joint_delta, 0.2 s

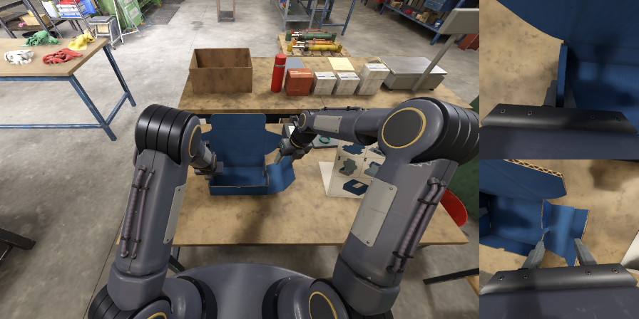R joints -6 36 -7 91 -6 46 -12, 539 -179 146, 12 20 -97, 26 -95 -16, 57. L joints -33 57 -32 101 9 8 6, 557 120 34, 41 1 -91, 1 -100 0, 8. Torso joints 528. Base. Head 0 50. Camera 51 -1 738, 64 0 -77, 0 -100 0

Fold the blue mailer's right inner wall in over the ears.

R554477502525560441528497 L502499502500500499499492 B500500500
